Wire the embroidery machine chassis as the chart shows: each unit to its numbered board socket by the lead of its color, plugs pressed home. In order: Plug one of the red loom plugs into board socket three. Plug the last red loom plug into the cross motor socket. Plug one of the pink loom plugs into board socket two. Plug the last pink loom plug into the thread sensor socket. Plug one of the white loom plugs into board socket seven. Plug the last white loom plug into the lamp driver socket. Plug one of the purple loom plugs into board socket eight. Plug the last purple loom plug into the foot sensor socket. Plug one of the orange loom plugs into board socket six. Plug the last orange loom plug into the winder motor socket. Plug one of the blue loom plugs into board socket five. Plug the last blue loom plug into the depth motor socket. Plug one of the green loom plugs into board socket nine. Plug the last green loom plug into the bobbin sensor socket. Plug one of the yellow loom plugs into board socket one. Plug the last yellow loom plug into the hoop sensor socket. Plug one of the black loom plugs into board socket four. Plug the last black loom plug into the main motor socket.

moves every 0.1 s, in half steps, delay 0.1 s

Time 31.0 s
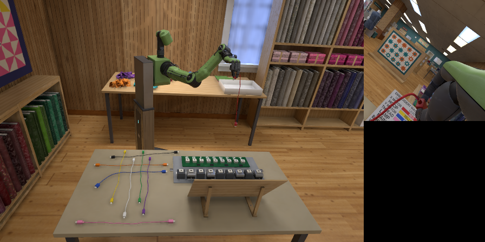C528 R587592576509586449527449419005t515533624i515561625m507545563r490544556e527618629

B514500500
B507500500
B505500497
B511500489
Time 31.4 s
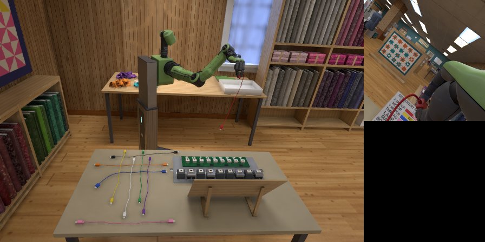C528 R593592580509586449527449419005t515533624i515561625m507545563r490544556e533618632

B521500479
R506500503 B531499470
R508502503 B541499462
B549498456
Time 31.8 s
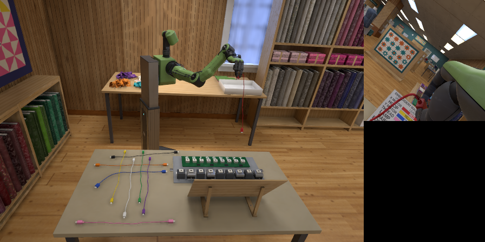C528 R590591575506586449522449417005t515533624i515561625m507545563r490544556e535618631

B555498449
R500500500 B560497444
B564496440
R500500500 B566496438
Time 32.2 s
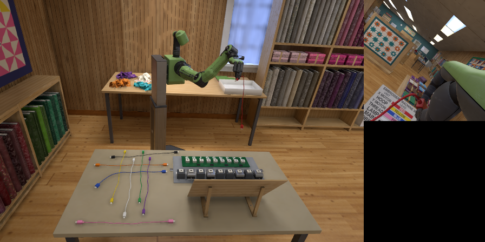C528 R587591566498586448510449415005t515533624i515561625m507545563r490544556e540618630

B567496440
B567496440
B563497442
R499500499 B559497446
